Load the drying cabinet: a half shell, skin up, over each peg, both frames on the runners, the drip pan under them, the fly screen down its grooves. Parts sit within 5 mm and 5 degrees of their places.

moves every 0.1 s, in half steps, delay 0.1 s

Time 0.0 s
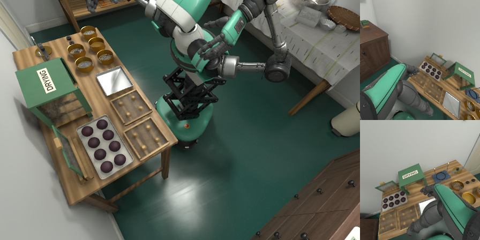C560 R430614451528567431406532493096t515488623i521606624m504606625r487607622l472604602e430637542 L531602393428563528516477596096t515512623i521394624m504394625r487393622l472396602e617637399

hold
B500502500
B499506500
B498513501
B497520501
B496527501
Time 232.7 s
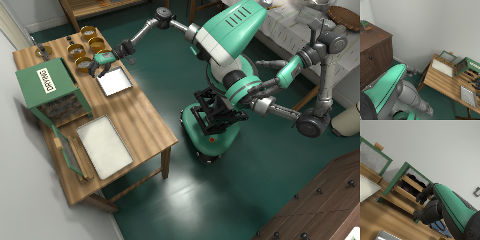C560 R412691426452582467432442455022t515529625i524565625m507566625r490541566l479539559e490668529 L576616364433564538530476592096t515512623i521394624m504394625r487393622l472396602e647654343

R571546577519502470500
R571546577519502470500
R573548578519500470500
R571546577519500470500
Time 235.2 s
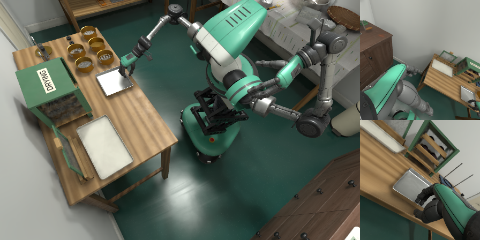C560 R438718454482598489417479448013t515533625i524561625m507561625r490541566l479539559e506675549 L575616364433564538530476592096t515512623i521394624m504394625r487393622l472396602e647654343

Rt500505500i500495500m500495500
Rt500505500i500495500m500495500
Rt500505500i500494500m500494500
Rt500505500i500494500m500494500
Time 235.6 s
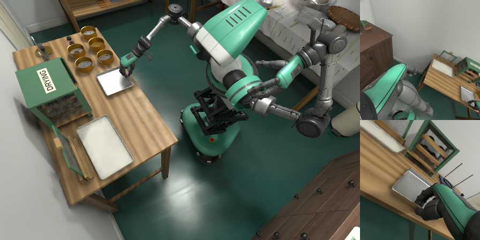C560 R438718454482598489417479448001t515539625i524555626m507555626r490541566l479539559e506675549 L575616364433564538530476592096t515512623i521394624m504394625r487393622l472396602e647654343

R500498500499500502500t500502500i500497500m500499500
R501498503494500513500t501509497i499496498m499497498r500500499
R503496503485500525500t502517492i498493496m499493495r500500497l500500498
R507490504481500532500t503522490i497490495m499490494l501500497
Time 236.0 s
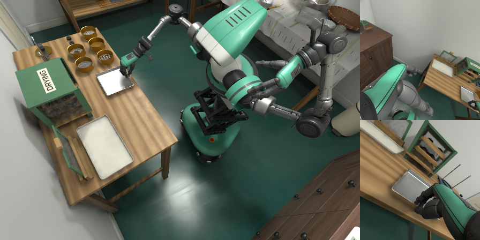C560 R437718454472594483420467449000t515541624i524554625m506554625r490541564l479539558e509676551 L575616364433564538530476592096t515512623i521394624m504394625r487393622l472396602e647654343

R507482504481500532500r500500497
R506462502486498523500t502520492i497489496m499489495r500500497l501501497
R501442498
R492430480497498503500i498488495r500500497l500500498
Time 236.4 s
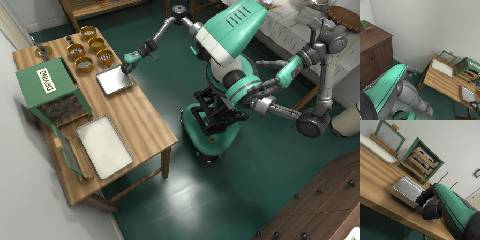C560 R438711454461588475426453452000t515542624i523555626m507555626r490541561l479540555e514679555 L575616364433564538530477592096t515512623i521394624m504394625r487393622l472396602e647654343

R481436462m499489494r500500497l500500498
R469458437498496499500
R461480421r500501497l500501498e431466443
R462496424500496500500e438468441
